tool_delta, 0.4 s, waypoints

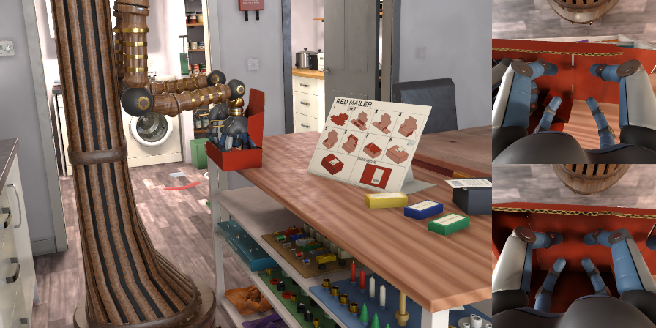R -54 493 2063, 0 100 -1, 45 1 89, 60, tips 0 -43 177, 39 0 176, 0 37 176, -39 0 177. L -103 462 2210, 11 98 -16, -87 17 46, 87, tips 0 55 179, 54 0 179, 2 -52 178, -55 0 179. Base. Camera 512, -1 24 97, 100 5 0

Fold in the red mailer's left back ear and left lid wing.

R500500510499500499508t500499501i504500502m500506503r496500501 L478522498506506500505t500500500i501500500m500495501r500500500 B500500500
